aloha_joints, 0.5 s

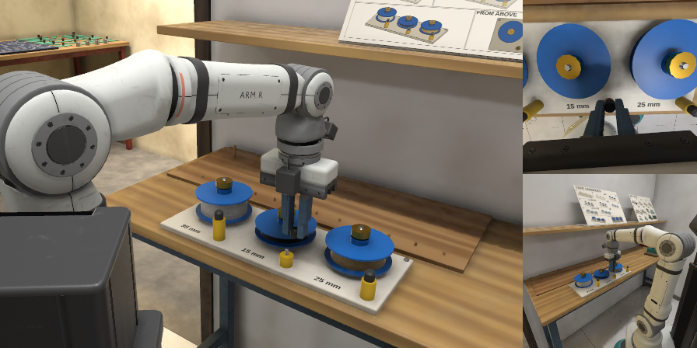R joints 49 -12 110 0 81 -13, 277 -248 64, 1 -1 -100, -58 -81 0, 15. Torso joints 121. Base. Camera -397 -123 438, 92 -9 -38, -9 -100 3
[0.851, -0.204, 1.917, -0.002, 1.417, -0.229, 0.14, 0.121, 0.000, 0.000, 0.000]

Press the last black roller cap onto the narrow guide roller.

[0.860, -0.248, 1.985, 0.001, 1.405, -0.231, 0.00, 0.121, 0.000, 0.000, 0.000]
